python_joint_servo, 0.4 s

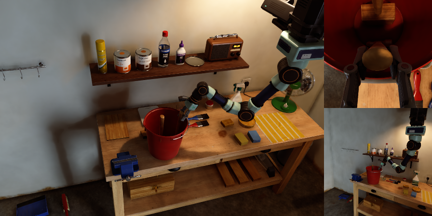R joints -63 18 100 16 -92 152, 183 498 276, -5 49 -87, 100 10 0, 31. Torso joints 534. Base. Camera -1025 970 1420, 74 -21 -64, -22 -97 5
arm.servo_j([-1.101, 0.314, 1.737, 0.271, -1.601, 2.647])
arm.gripper.move(0.031)
torso.move(0.534)
base.move(0.000, 0.000, 0.000)

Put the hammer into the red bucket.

arm.servo_j([-1.096, 0.308, 1.745, 0.267, -1.613, 2.640])
arm.gripper.move(0.046)
